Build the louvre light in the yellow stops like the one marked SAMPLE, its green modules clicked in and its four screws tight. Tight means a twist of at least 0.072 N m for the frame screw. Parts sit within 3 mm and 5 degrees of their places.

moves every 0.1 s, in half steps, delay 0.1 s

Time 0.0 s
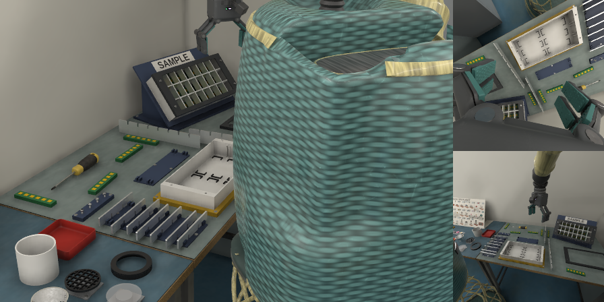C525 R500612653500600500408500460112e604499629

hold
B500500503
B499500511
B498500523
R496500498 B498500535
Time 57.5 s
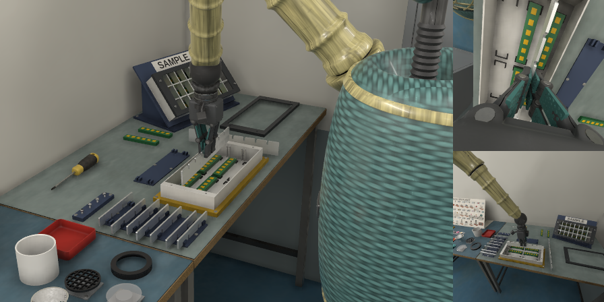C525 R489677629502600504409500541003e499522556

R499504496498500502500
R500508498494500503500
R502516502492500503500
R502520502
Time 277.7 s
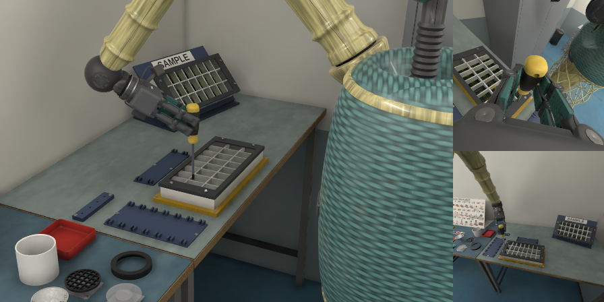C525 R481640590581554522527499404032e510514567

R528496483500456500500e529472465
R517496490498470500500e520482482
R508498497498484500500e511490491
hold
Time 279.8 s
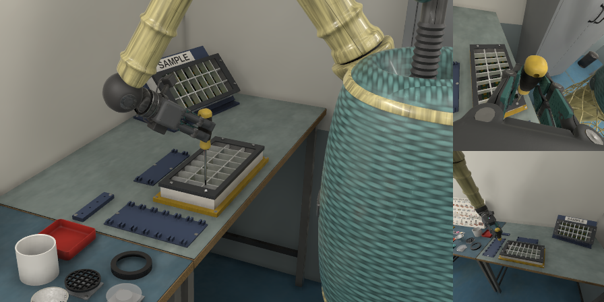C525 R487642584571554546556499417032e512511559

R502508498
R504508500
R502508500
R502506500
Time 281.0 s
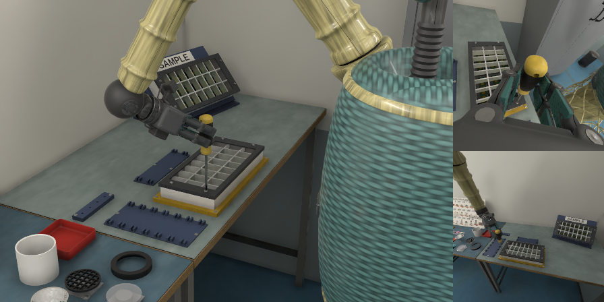C525 R487645584570554546556499417032e510512559

hold
R500498500502506500500
R500498500502510500500
R500500500500510500500
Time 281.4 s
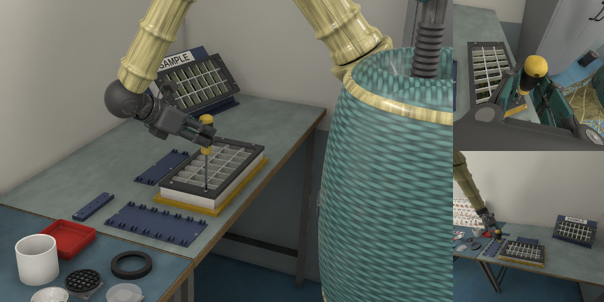C525 R487645584572554544553499415032e510512559

R500504500500512500500
R500504502500524500500
R500504504500534500500
R499504506500538498500
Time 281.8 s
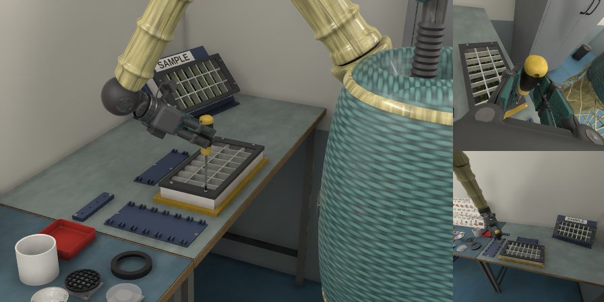C525 R487646584577554533540499408032e509514564

R500502504500538498500
R500502504502538500500
R501502504502536500500
R501502504502536500500e505508541
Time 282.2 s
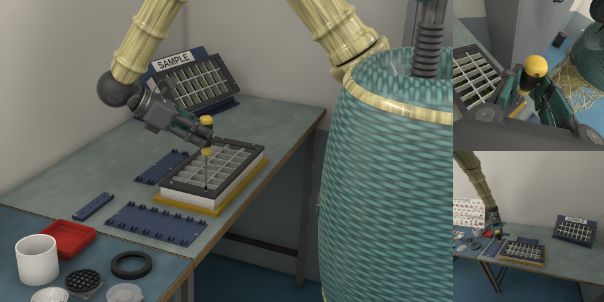C525 R487646585584553507508499400032e507517571

R501502504502538500500
R501502506500538500500
R503502504502538500500
R504502502502538500500
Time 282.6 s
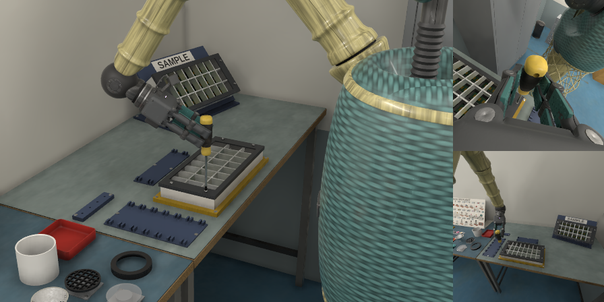C525 R487646586583553485483498401032e510518581

R504502502502538500500
R503502504502538500500
R503502504502538500500
R504502502502538498500
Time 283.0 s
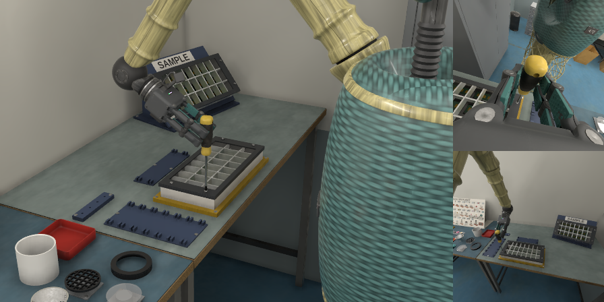C525 R487646587575553461455498411032e513519588

R504502502502536498500
R504502502502536498500
R506502503502538500500
R506502503502538500500
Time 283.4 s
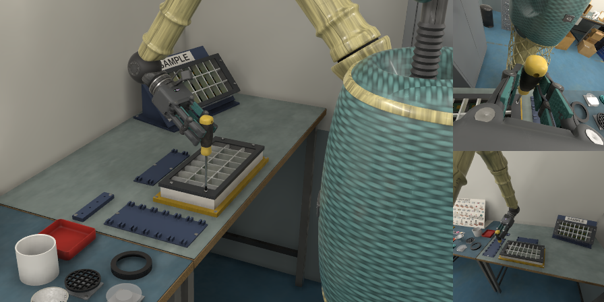C525 R488646588561553441432499427032e519518595

R506502503502538498500
R504502500502538498500
R506502501502538498500
R506502501502540498500
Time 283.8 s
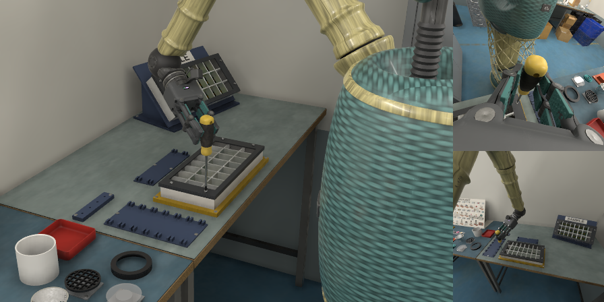C525 R489646589542553426414498450032e527516601

R506502501502540498500
R506502501502538498500
R504502499502540496500
R506502499502540496500
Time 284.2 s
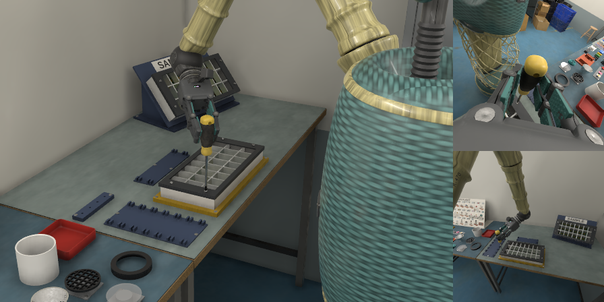C525 R490646589519553417403498477032e536513605

R506502499500538498500
R504502499500530496500
R502502500500520496500
R502502498500514496500
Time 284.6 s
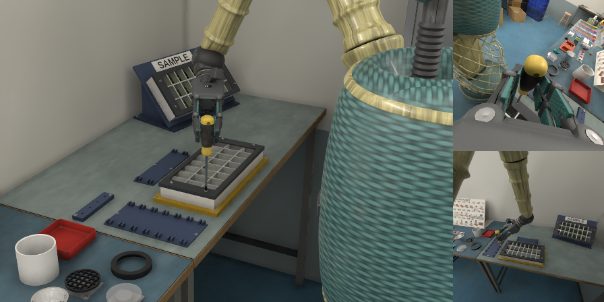C525 R491646589499553415400498500032e543511607

R500500498500498500500
hold
R498500500
hold
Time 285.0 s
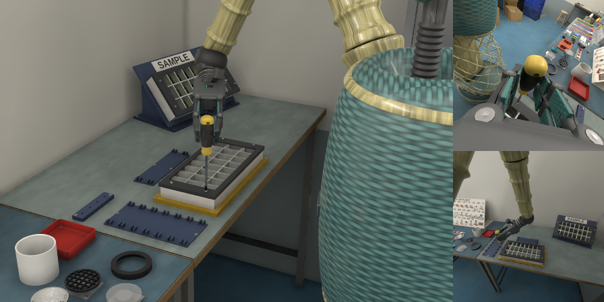C525 R491646589499553415400498501032e542511607

hold
R502482502502496500500
R501468508500488500500
R505472523500466500500
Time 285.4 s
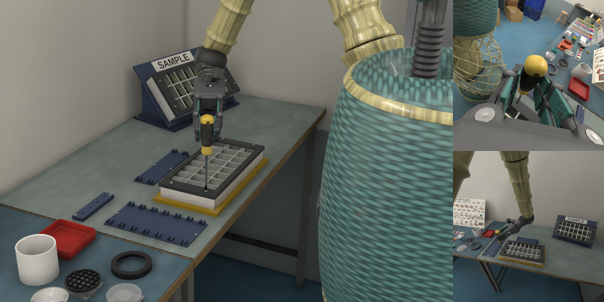C525 R491642590502553415400498497032e544509605

R509486539500442500500
R507498553500428498500
R509502560500420498500e430534495
R511500560500418500500e435532490
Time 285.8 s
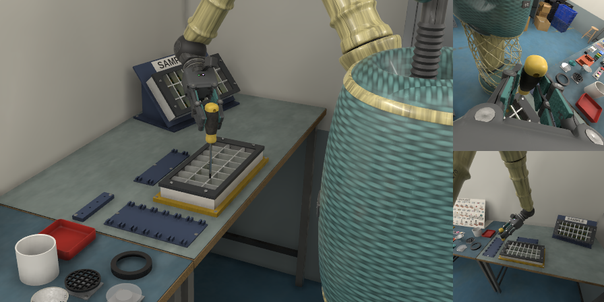C525 R493641600537554424411499455032e532515605

R511498560500418500500e444526483
R511500560500416500500
R508500562500416500500
R508500562500416498500
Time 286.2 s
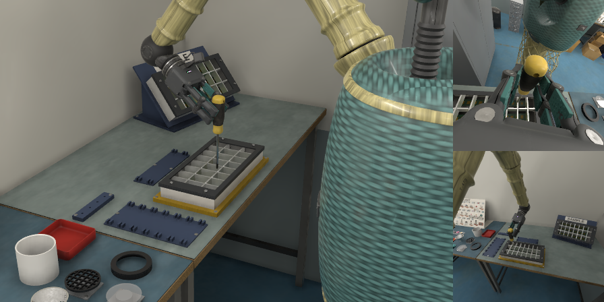C525 R495641615577553466460498408032e522519601

R508500562500416500500
R506500563500416500500
R506498563502416500500e508478471
R505498561502416500500
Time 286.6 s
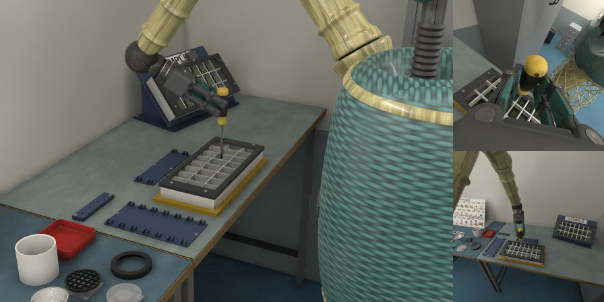C525 R497641627584553511514499401032e521516595

R505498561500416502500
R503498561500416502500e539464479
R501498561500416500500e548464484
R503498561500416500500e556464489
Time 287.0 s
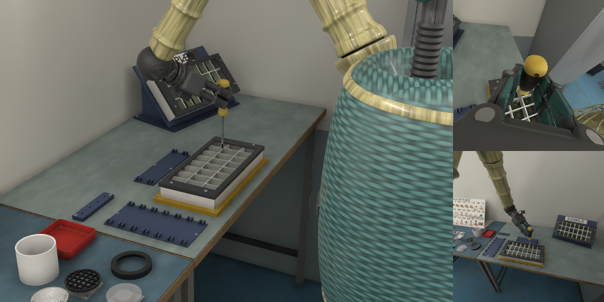C525 R497640643557553563575499434032e528509590

R501498557500418502500e560462487
R500498548500428502500e538464456
R501498540500436500500e509470427
R500496536500440500500e508476438
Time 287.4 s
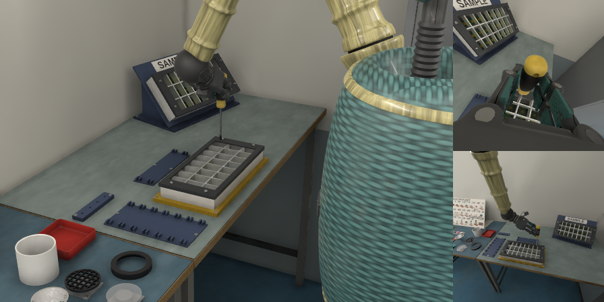C525 R498640654520553583597500477032e536502581

R502496534498444500500e540480499
R506500535498446500500
R506502531498452500500e580492566
R502500520500464500500e568496553
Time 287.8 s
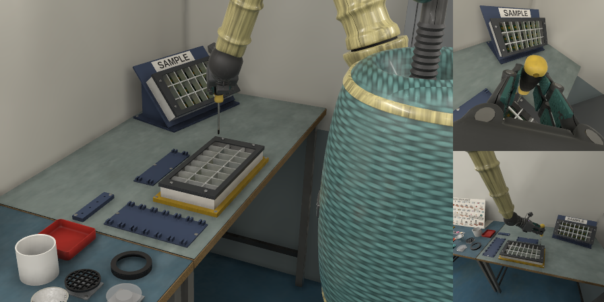C525 R498640662485553583598499518032e548499587

R499498508500478500500e544500536
hold
hold
hold
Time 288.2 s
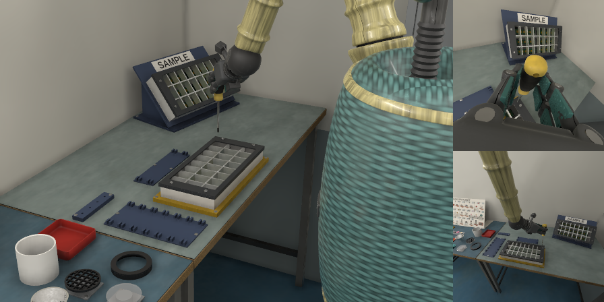C525 R498639664474553580595499532032e554499592

hold
R502500498
R506504499
R510506499
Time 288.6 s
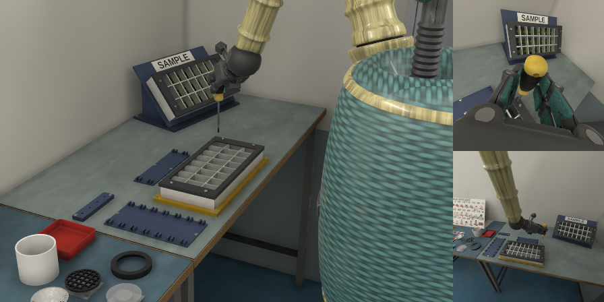C525 R499640664474553580595499531032e554499593

R510504499
R510504499
R510504499
R510504499502498502500
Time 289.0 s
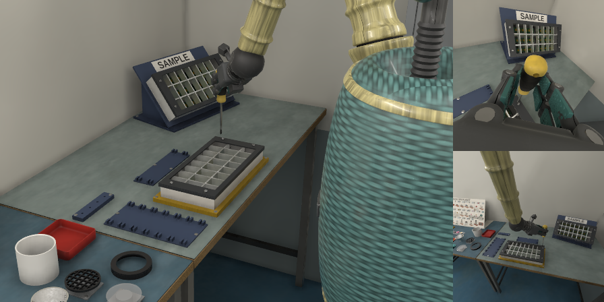C525 R501641665474553580595499531032e555499594

R506506499
R504508500500500500500
R500508502
R498506502
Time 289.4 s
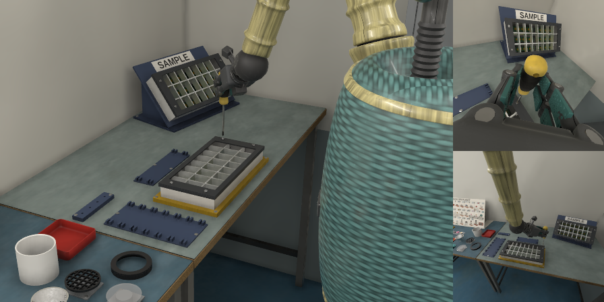C525 R502643665473553580595500532032e556501597

R500506500
R500506500
R500506500
R500504502
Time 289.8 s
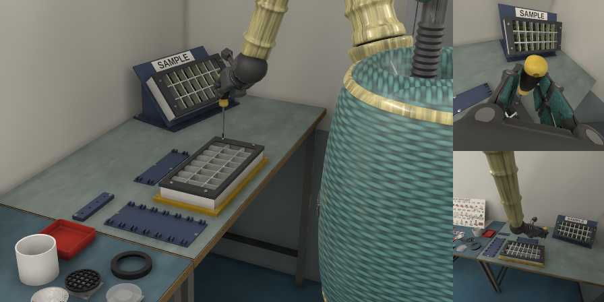C525 R502645665473553580595500532032e555502599

R500504502
R500504500
R500498498
hold
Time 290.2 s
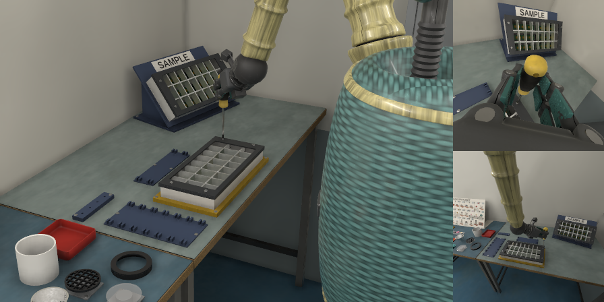C525 R502645665473553581595500532032e555502600

hold
hold
hold
hold
R498498500502506500500
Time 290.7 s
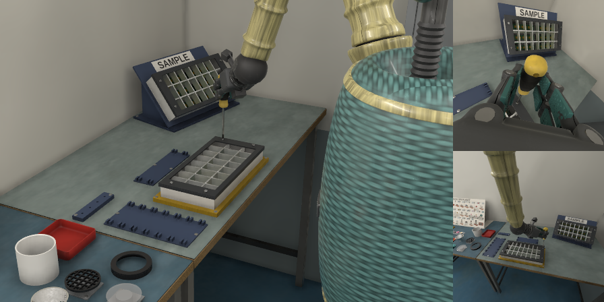C525 R502645665473553580595500532032e555502599

R498498498502510500500
R496500498502510500500
R500504500500514500500
R498504502500524500500
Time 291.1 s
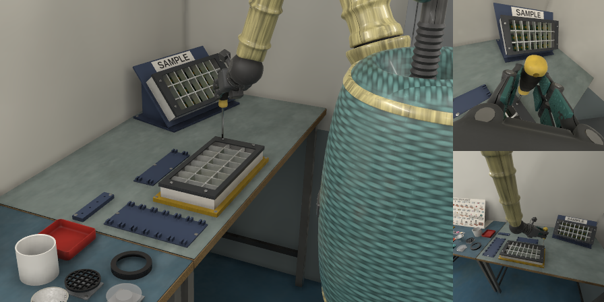C525 R501645665480553583597500524032e548502595

R496504500500532500500
R494504499502536498500
R496504500502538500500e429518455
R496504501500538502500
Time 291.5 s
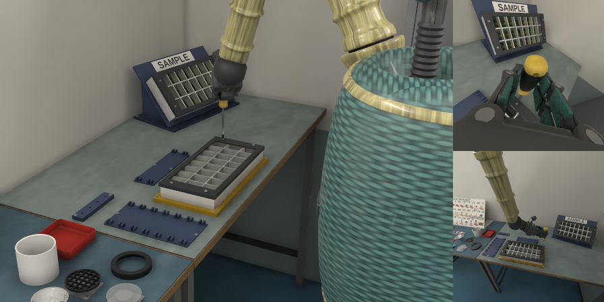C525 R500645665500552585600498501032e532504584

R498504504500538502500
R496504501502538500500e459522493
R494504501502538500500
R496504503500538502500
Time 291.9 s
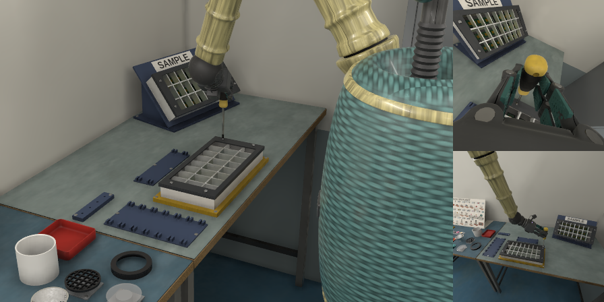C525 R499645665528552581595498468032e523509581

R498504504500538502500
R498504504502536502500e482522528
R498502504502536502500
R497502506502538502500
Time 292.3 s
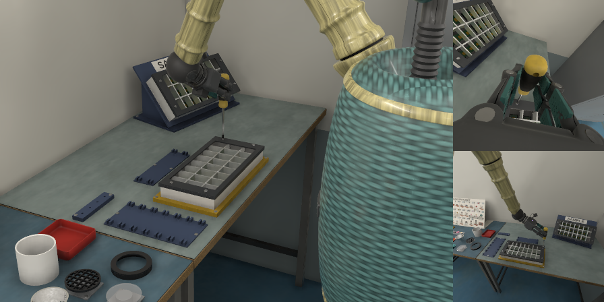C525 R498646666547552571584499445032e519513586

R495502505500538502500
R495502505502538500500
R497502506504536502500e486526531
R500502504504526502500
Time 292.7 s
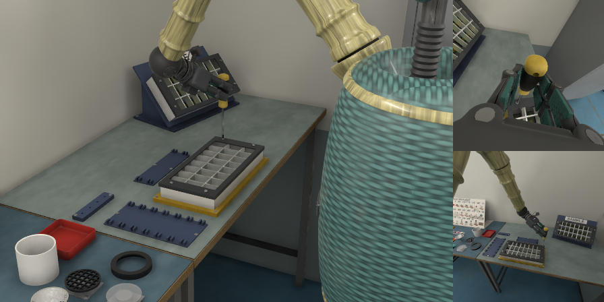C525 R497646667566552554564497423032e515519593

R501502504504518502500
R502502502504514502500
R498498498500494500500
hold
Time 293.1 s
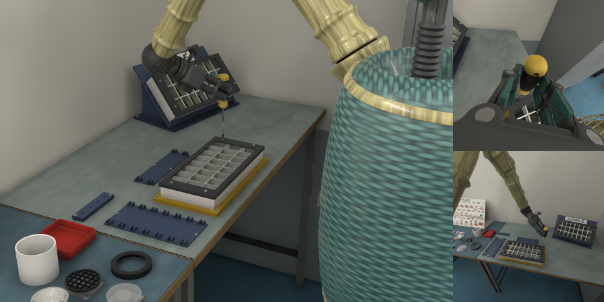C525 R497646667571552547557497418032e515520594

hold
hold
hold
R506480499500496500500
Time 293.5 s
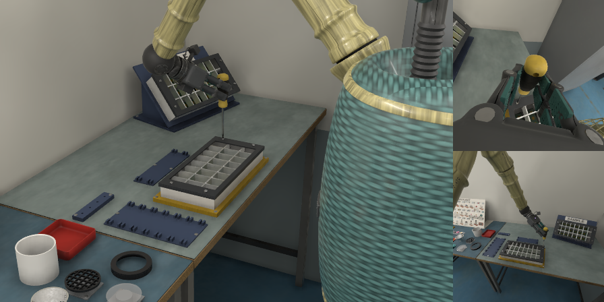C525 R497646667570553549558498419032e515520594

R515462494500488500500
R543468479500462500500e552444456
R568484468502438500500e563430433
R573492465502432502500e562434425
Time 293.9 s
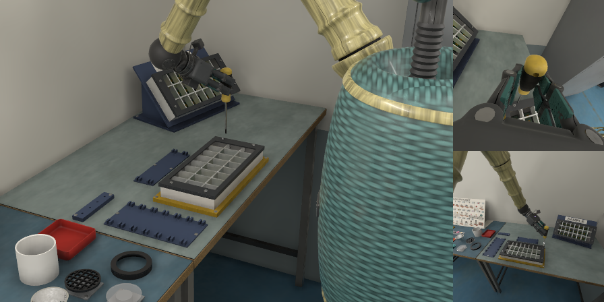C525 R504641665558552562574498433032e525509584

R567494466500436502500
R556498471500446500500e528462419
R545498477500458500500e517476432
R526496483498474500500e518484468
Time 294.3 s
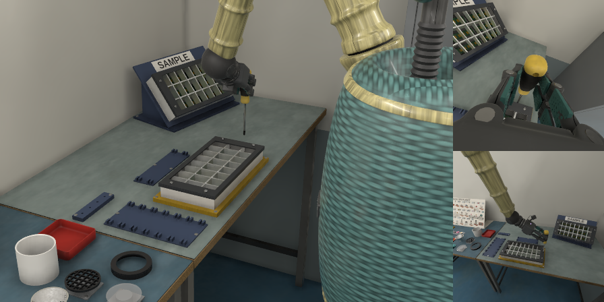C525 R517640658524552582596499472032e533500568

R511498491498490500500
hold
R498500502
hold
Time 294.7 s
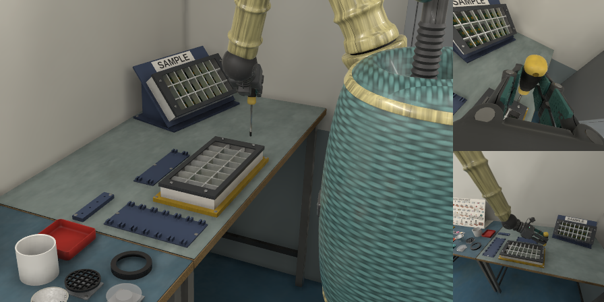C525 R520639657518553583598499480032e534499567

hold
hold
R502502496
R505506493
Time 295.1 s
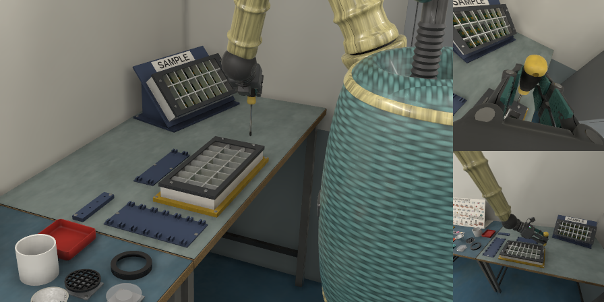C525 R520639657518553583598499480032e534499567

R507506493502498500500
R507506495
R505508493
R505506493
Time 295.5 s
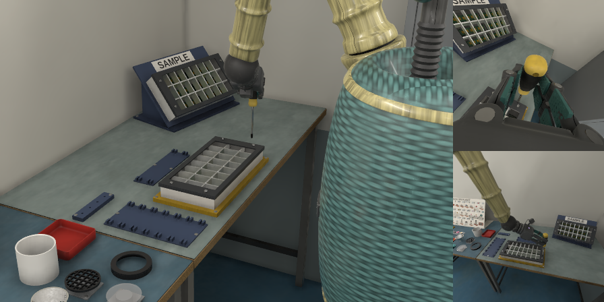C525 R521641655517552584598499481032e533499568

R505506493
R507506493
R504508497
R502508500
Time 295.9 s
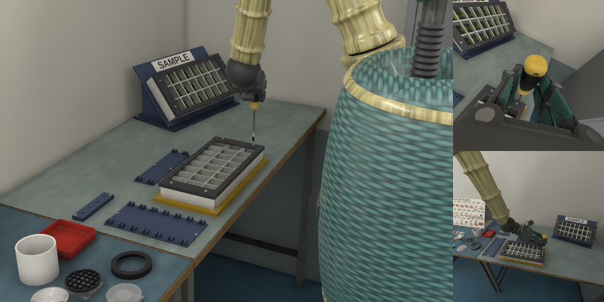C525 R522643654517552584598499481032e532500569

R500508502
R500508500
R502508500
R502506500
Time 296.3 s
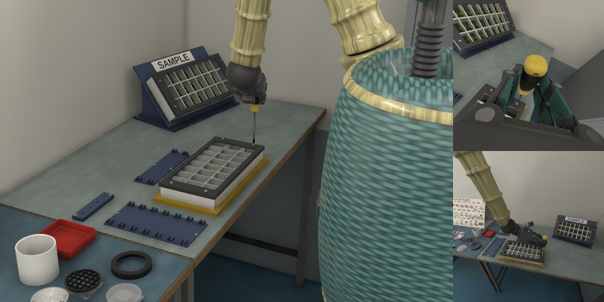C525 R523645655517552584598499481032e531501571

R502504500
R500498500
hold
hold
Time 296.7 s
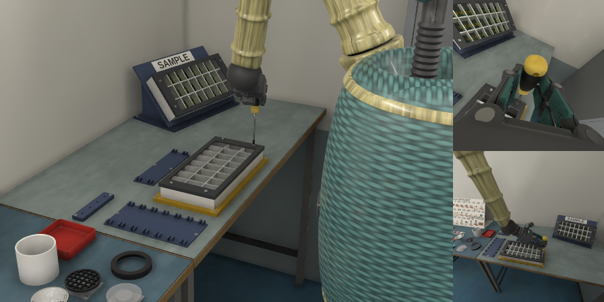C525 R523645655517552584598500481032e531501571

R500498498
hold
hold
R500498500500506500500
R498498500500510500500
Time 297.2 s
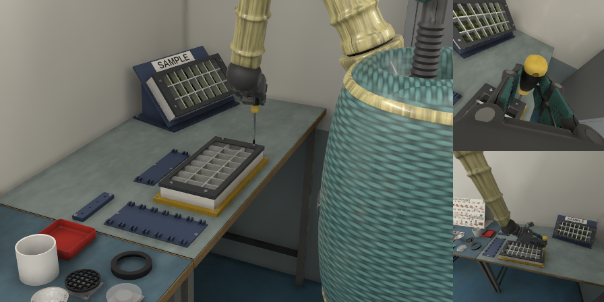C525 R523645655517552584598499480032e530501570

R496502500500510500500
R496504500500514500500
R498504502500524500500
R498504502502532500500e469518502
